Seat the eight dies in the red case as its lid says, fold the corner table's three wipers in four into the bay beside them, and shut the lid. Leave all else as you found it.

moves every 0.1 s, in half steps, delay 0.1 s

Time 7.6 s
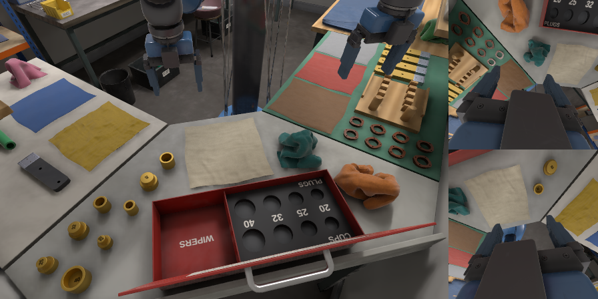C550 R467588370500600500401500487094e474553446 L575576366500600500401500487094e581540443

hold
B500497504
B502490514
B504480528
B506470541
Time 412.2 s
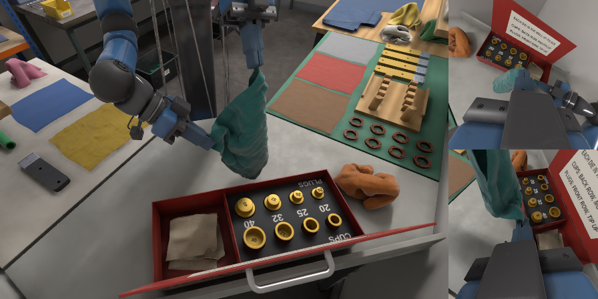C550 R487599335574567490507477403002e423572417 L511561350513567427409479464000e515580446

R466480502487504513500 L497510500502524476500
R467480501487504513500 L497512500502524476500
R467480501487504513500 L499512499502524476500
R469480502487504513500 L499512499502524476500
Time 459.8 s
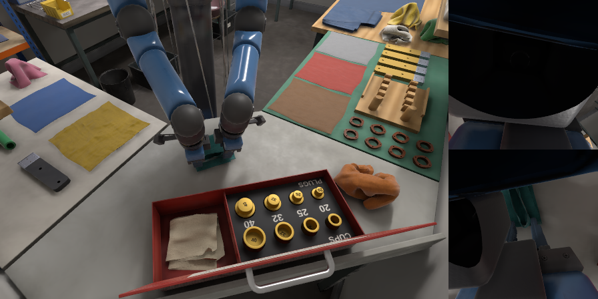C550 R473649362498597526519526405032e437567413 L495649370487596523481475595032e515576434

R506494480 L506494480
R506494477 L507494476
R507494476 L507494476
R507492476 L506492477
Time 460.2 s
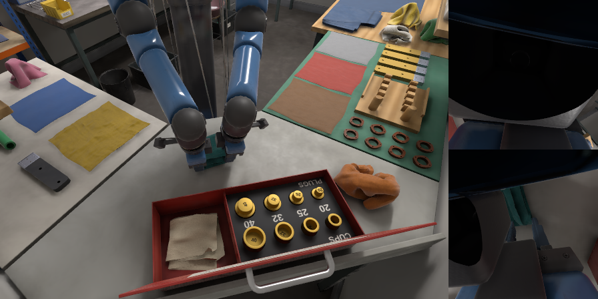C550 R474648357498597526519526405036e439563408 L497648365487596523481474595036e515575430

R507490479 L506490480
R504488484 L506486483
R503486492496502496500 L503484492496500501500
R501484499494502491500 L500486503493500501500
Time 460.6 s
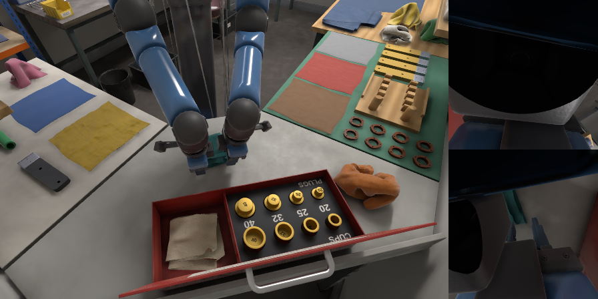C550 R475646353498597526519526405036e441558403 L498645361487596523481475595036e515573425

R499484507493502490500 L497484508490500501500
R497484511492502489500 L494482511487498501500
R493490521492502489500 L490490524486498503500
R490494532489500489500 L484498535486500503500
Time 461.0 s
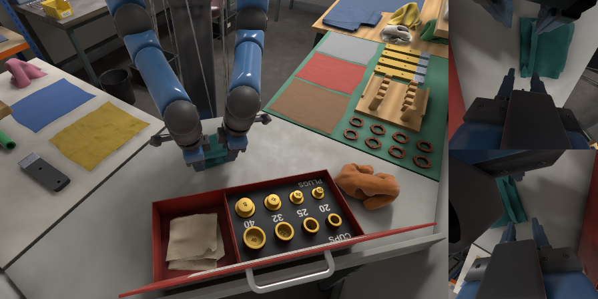C550 R475643355506598520519518404036e436565411 L497642363485598514481483597036e515576432

R487502544487500490500 L478504541486500503500
R484506552487500493500 L475506544486500500500
R482508554487500493500 L475508546486500500500
R484510552487500493500 L477508545487500501500
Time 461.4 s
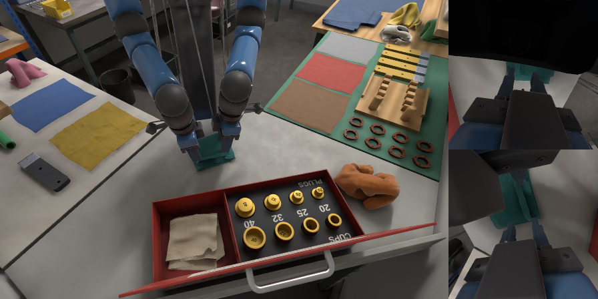C550 R472643365513599510520507402036e428575427 L492643372484599504481493598036e516580447

R487508544490500496500 L481506535490500501500
R490506530493502496500 L487504524493500501500
R494504514 L494504511
R499502504500500500500 L499502501499500501500
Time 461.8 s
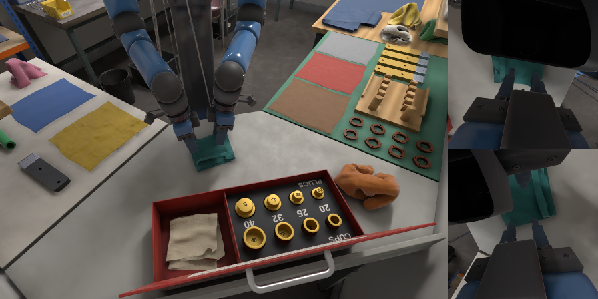C550 R469645373517599503520500402036e421580440 L489644379483599497481500598036e518582458

hold
L500500500
hold
hold
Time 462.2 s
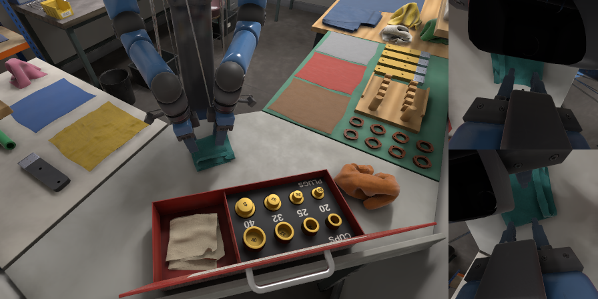C550 R469645373517599503520500402036e421580441 L489644379483598496481500598036e518582459

R501504501500496500500 L500504503500494500500
R504510501500490500500 L500510503500490500500
R506512500500486500500 L501512501500488500500
R506512500500486500500 L501514501500486500500
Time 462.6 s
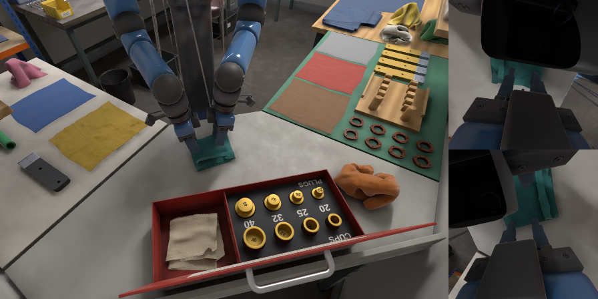C550 R470646373516599504525500403036e421580440 L489646380483598496476500597036e518582459

R506514503500486500500 L501514501500486500500
R506514503500486500500 L500514503500486500500
R503514500500490500500 L500514503500490500500
R501514499 L501514501
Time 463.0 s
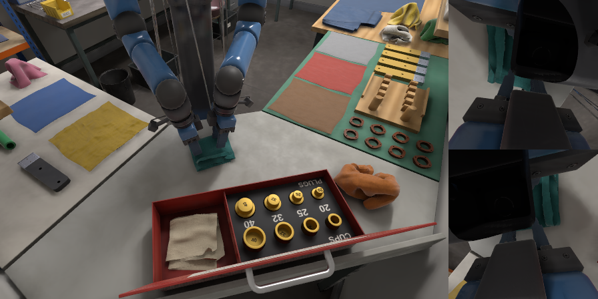C550 R471649373516599506535500406036e422580439 L489649380484598494466500594036e518582460

R500514500 L500514500
R500514503 L500514500
R498508513 L498508510
R495502524500502500500 L497502523500502500500
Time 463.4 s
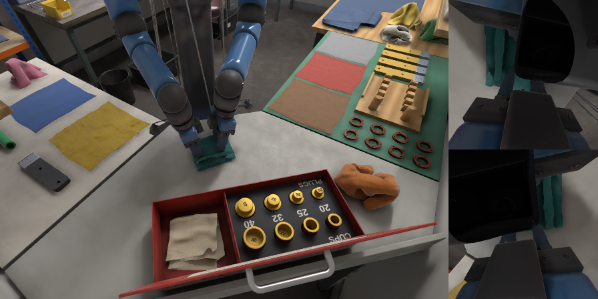C550 R471652374516599506535500406036e423579438 L489652380484598494465500594036e518582460

R494502534500506500500 L497502534500506500500
R492502541500506500500 L497504540500506500500
R492502547500506500500 L494504542500506500500
R492502549500508500500 L494502545500508500500
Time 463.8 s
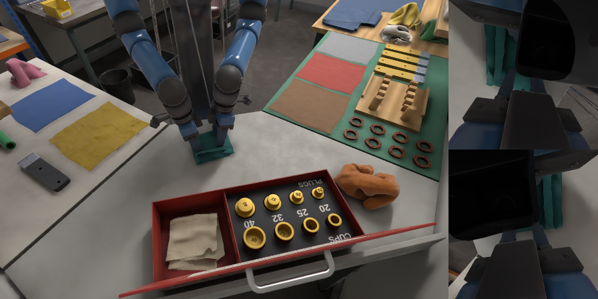C550 R470652381516599505532500405036e420581444 L488652387483598494469501595036e519582466

R491502551500508500500 L495504547500508500500
R492502552500508500500 L495504549501508499500
R492502552500508500500 L495502549501508499500
R492502549501506499500 L495502547501508501500
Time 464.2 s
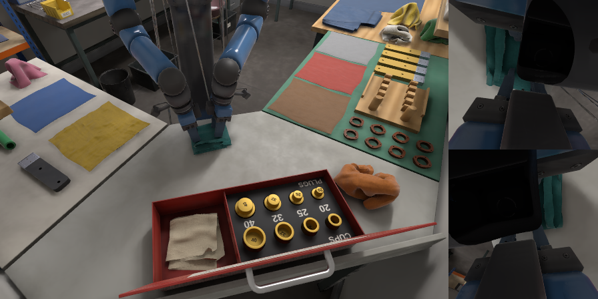C550 R468652392516599504526499404036e414582453 L487652397484599495474501597036e522582473

R492502547501506499500 L495504544501506501500
R492502544500506500500 L494502540500506500500
R492502538500506500500 L495502535500506500500
R494504531 L497504528500506500500
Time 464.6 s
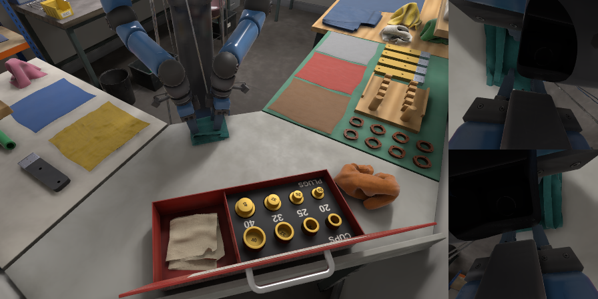C550 R467652402517599503522499402036e409582461 L486652405483598496479501598036e525581480

R497502520 L498502518
R499502507501502501500
hold
hold
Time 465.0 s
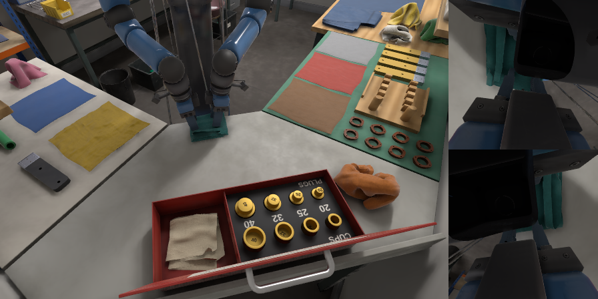C550 R466652405516599503520500402036e406582464 L486652408483598496481501598036e527580483

hold
R500490500 L501490501
R499478501499500499532 L501478501500500500532
R500470503 L500472503499500499500
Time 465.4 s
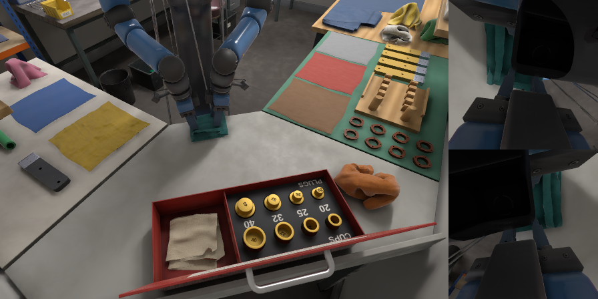C550 R466651405516599503520500402036e406582464 L486650408483598496481501598036e527580483

R497470506494500500500 L499472507496500499500
R496480510489500500500 L498480510492500497500
R494492514487500501500 L500490514489500494500
R494496514486500500500 L501496516486500494500
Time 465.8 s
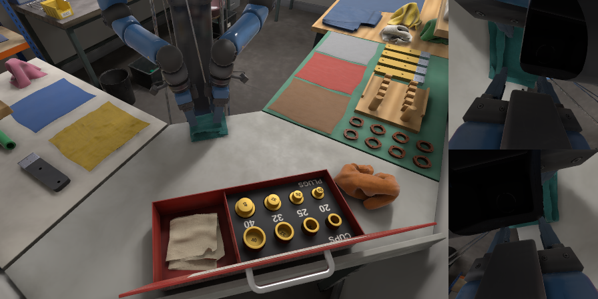C550 R466646406517599497520494402068e403581467 L486645410485599492481506598068e529579486

R494498514484502498500 L500498514486500494500
R494500514484502498500 L500498514486498494500
R496498513484500501500 L498500516486498494500
R494498514484500501500 L498498516486500494500
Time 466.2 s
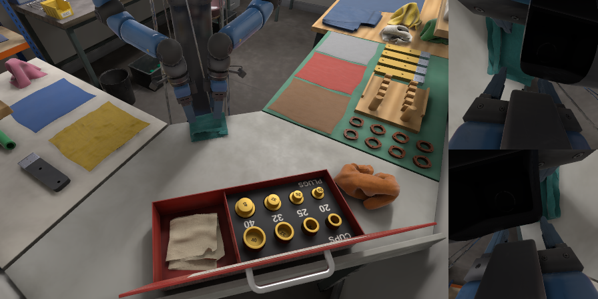C550 R464645410517598486519483403068e397580471 L486645413490598481480517597068e535577490

R494498514486500500500 L501498516486500494500
R494502514486500500500 L501502516486500494500
R494504514486500500500 L500506514486500494500
R496510510489500500500 L498512510490500496500
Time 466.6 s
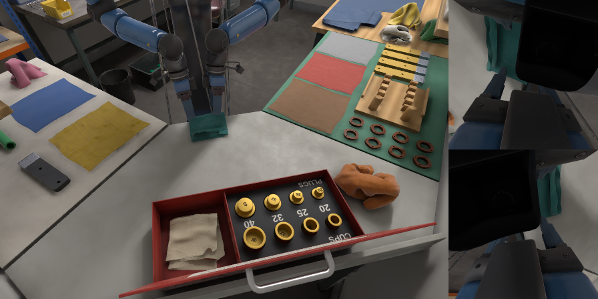C550 R463645413516595475520472406068e390578473 L486645417494595470481528594068e543575491

R497518506493500499500 L501518507494500497500
R500524503 L500522503
R499526501 L500524500
R500526500 L500524500
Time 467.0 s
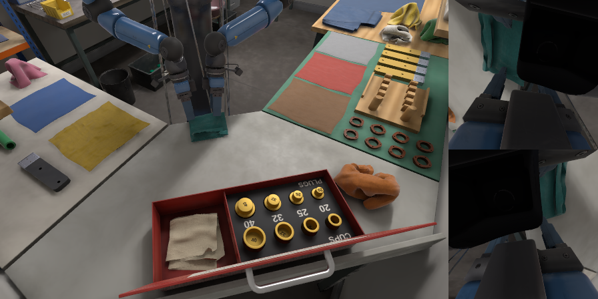C550 R463650414517594470519467407068e387577473 L486649418496594466482533593068e546575489

R500522500 L501522501
R500512500 L500514500
hold
hold
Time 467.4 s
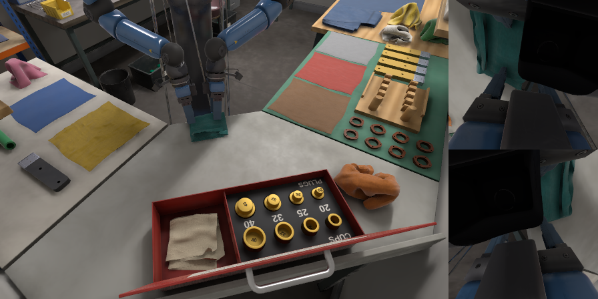C550 R463653414517594470519467407068e388577472 L486653418496594466482532593068e546575488

hold
R500500489 L502500490
R503500477500500500496 L502500479500500500497
R503498475 L503498475
R502496479500500500486 L503496477
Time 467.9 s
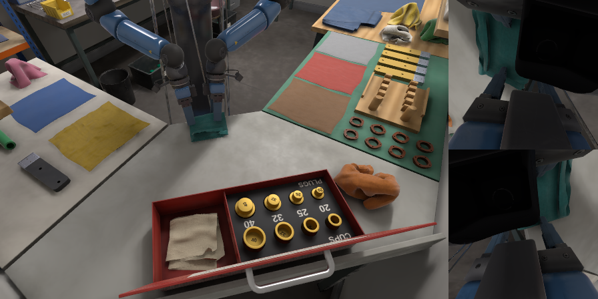C550 R463653411517594470519467407068e389578473 L486653416496594466482532593068e544576489

R503494486 L503494486
R501494493499500501480 L500492494
R500492500 L499492499500500500475
R499490504500500500490 L497492503500500500461
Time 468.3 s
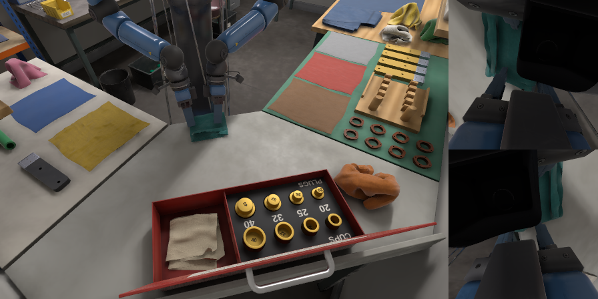C550 R463652408516594470519467407040e392578472 L486652412496594466482532593065e541576489

R497492506500502500490 L497492506
R499494507500502500490 L499492507500500500477
R498496510500500500490 L498494510
R497496511500500500490 L497498511500500500493
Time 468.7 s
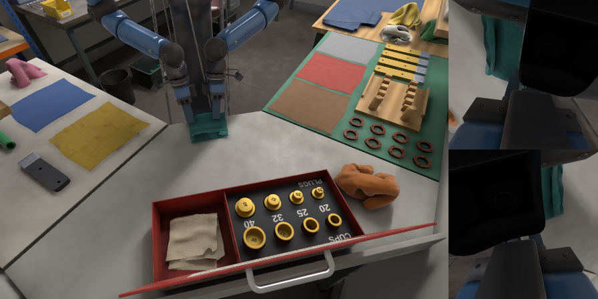C550 R463651409516594470519467407020e390578473 L486650413496594466482532593013e542576489

R497498511500500500490 L497498511500500500493
R497500511500500500494 L498500510
R497500506500500500494 L499502507
R499500501
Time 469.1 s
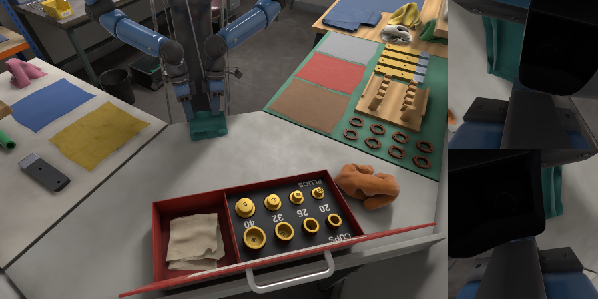C550 R462650412516594470519467407004e388577473 L485650416496594466482532593004e544575489

hold
L501500499500500500500
hold
L501500501
hold
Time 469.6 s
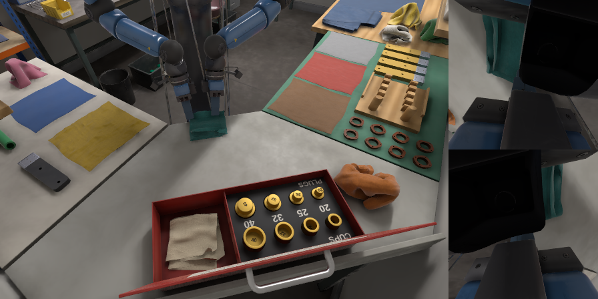C550 R462650412516594470519467407004e388577473 L485650416496594466482533593004e544575489

hold
R501486493497500500500 L501488493496500499500
R502472484493500499500 L502472484493500499500
R502460479489500497500 L502460479490500498500
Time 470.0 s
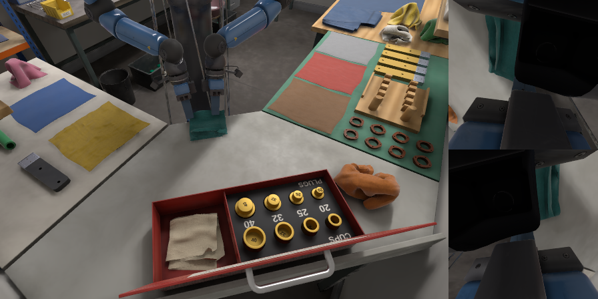C550 R463648411517593468519466408004e388577473 L486648415496593464482535592004e545575489

R502454473487500498500 L502452473486500497500
R500448460486500497500 L502446462484500496500
R501442449483500497500 L501442449484500496500
R499436442482500496500 L501436441482500496500
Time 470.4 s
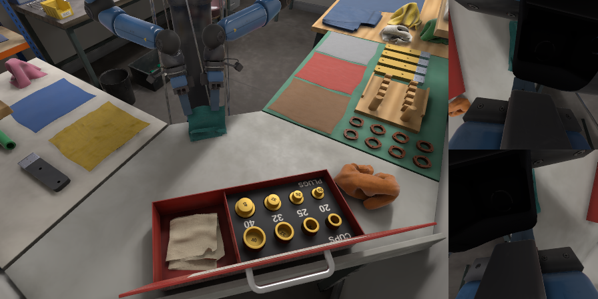C550 R463638403519589459518456412004e388577475 L486637408498589455483544588004e545575489

R501434438480500497500 L499434436480500497500
R501432435480500497500 L498432435480500497500
R499434434480500497500 L499434434479500496500
R498440429482500496500 L498440429482498496500
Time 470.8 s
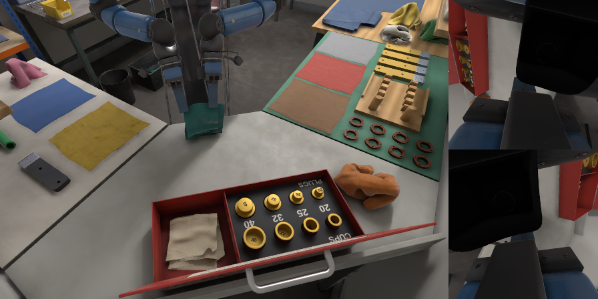C550 R463623389521582447517444419004e392578476 L485623394500582443484557581004e539577488

R499446425484500496500 L497446425486498497500
R498452421487500498500 L497452422489500497500
R497458419487500498500 L497458419489500497500
R497460419489500497500 L495460418489500497500
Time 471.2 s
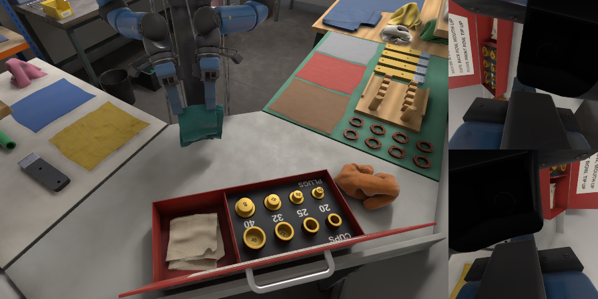C550 R462611373523575438516435426004e400580472 L485611377502575434485565574004e531580481

R495458418490500498500 L495458418489500497500
R497458419490500498500 L495458421490500498500
R497460419490500498500 L495460421490500498500
R497464419490502498500 L497464422490500498500
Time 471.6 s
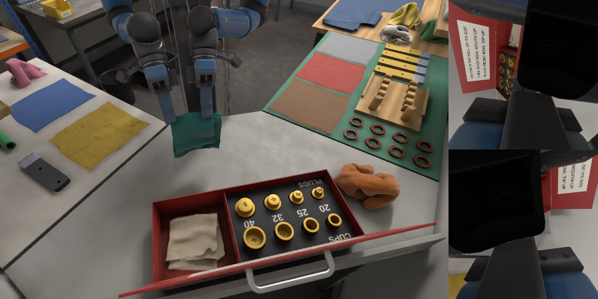C550 R461603355524570433515429431004e408582463 L484602359503570429486571569004e521582469

R498470424492502497500 L498470424490500498500
R501478429493500499500 L498478426
R501484432 L498484432497500500500
R501488435 L501488435497500500500
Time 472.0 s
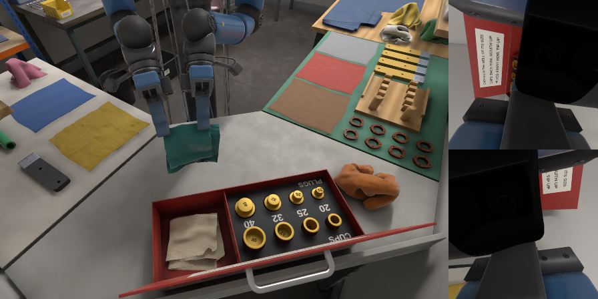C550 R461597338525566429514425435004e415582451 L483596342504566425487574565004e515581456

R501492435499500499500 L502492436
R501492435497500500500 L501492435497500500500
R501492435497500500500 L501492435
R501492435 L501492435499500499500
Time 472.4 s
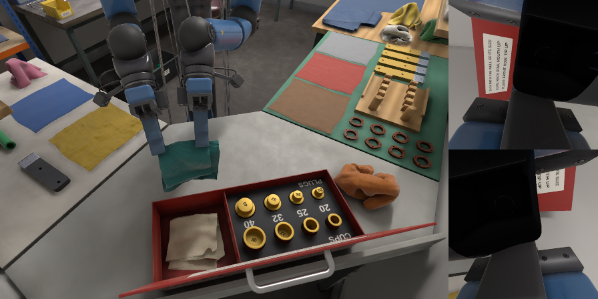C550 R461595323525565429514425436004e419580438 L483595327504565424487576564004e510579444

R504492435497500500500 L501492435499500499500
R504492438 L502492436497500500500
R504494441499500499500 L505494442
R505494448 L506496449
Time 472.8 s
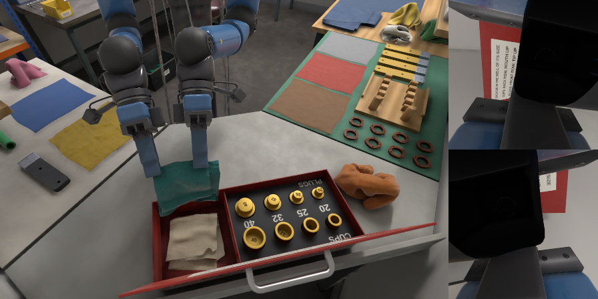C550 R461594309525565428513424437004e422576426 L483593313504564423488576563004e507575432

R506496455 L506496455
R509498458 L506496458
R508498459 L509498458
R508498459 L509498458
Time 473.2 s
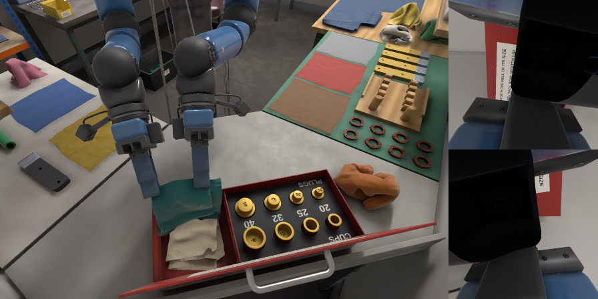C550 R463593298526564428513424437004e424571416 L485593302504564423488576563004e506571423

R509500458 L509500458
R510500459 L509500458
R510498459 L509498458
R509496458 L509496458
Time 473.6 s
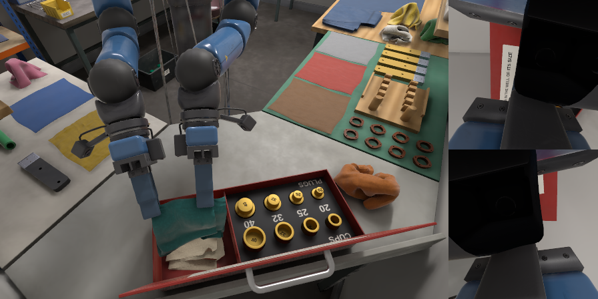C550 R465593289526564428513424437004e427566408 L487593293504564423488576563004e505566415

R509498458 L508498459
R508498462 L507498465
R507498470 L507498470
R504498484 L503498483
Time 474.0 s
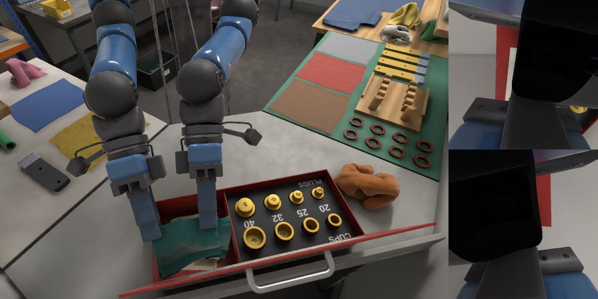C550 R467593279525564428513424437004e429559399 L488593284504564423488576563004e505560407

hold
L500498503
hold
hold
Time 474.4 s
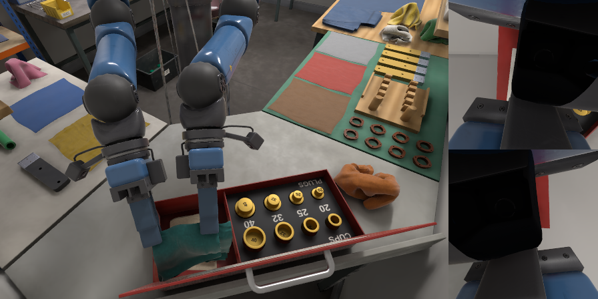C550 R467593278525564428513424437004e429557397 L489593283504564423488576563004e505558405

hold
hold
hold
hold
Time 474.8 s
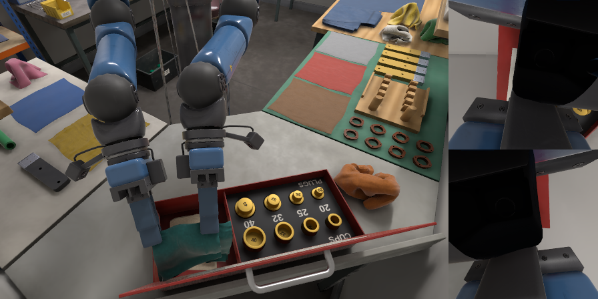C550 R467593278525564428513424437004e429557398 L489593283504564423488576563004e505558405

R499506501e500508500 L499506501e500508500
R500520500e500522500 L500520500e500522500
R500536500e500536500 L500536500e500536500
R500546500e501542501 L500546500e500542500
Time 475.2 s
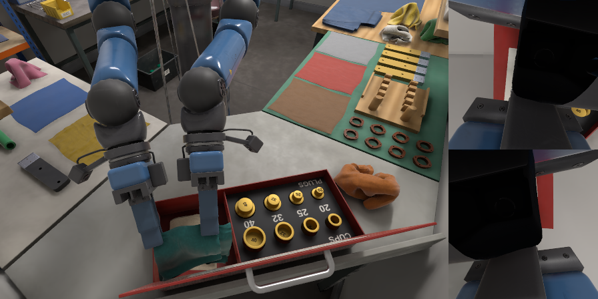C550 R467596278525564428513424437004e429560397 L489596283504564423488576563004e505560405

R500554500e500542503 L500552500e499542501
R500546500e500540500 L500546500e500540500
R500538500e500540500 L500540500e500540500
R500536500e500542500 L500538500e500542500
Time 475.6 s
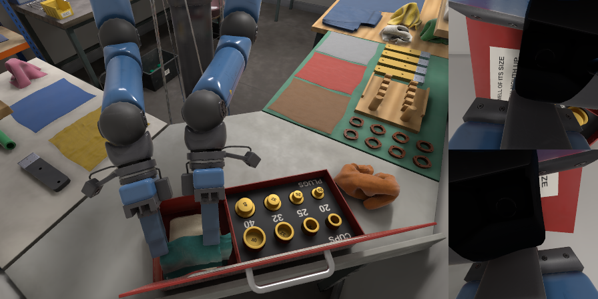C550 R467608278525564428513424437004e429569398 L489607282504564423488576563004e505569405

R500540500e500544500 L501542501e500544500
R500542500e500544503 L500542500e500544503
R500534500e500544503 L500534500e499542501
R500520500e500534503 L499518501e499534501
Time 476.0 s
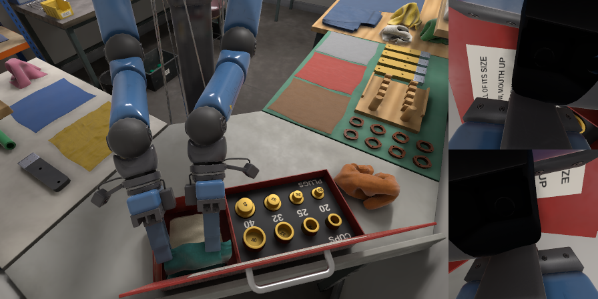C550 R467617278525564428513424437004e429578397 L489617282504564423488576563004e505579405

hold
R500498503
R500498503
hold
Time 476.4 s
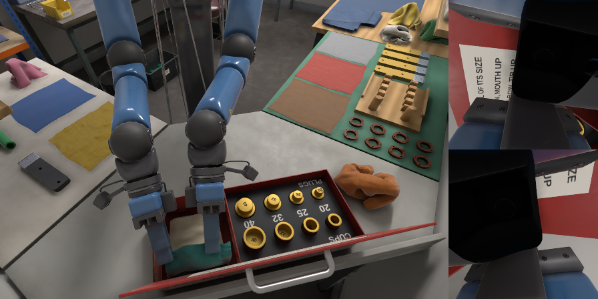C550 R467618278525564428513424437004e429582397 L489618283504564423488576563004e505583405

hold
hold
hold
R497506511 L498508510
R494512520 L497514520
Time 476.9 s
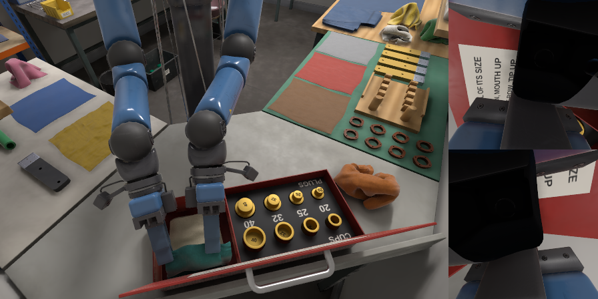C550 R467618278525564428513424437004e429582397 L489618283504564423488576563004e505583405

R493516527500502500500 L497518528
R493516530503502500500 L495516530503498500500
R493518532507500501500 L494518531507498501500
R494518531510500502500 L494518531510500502500
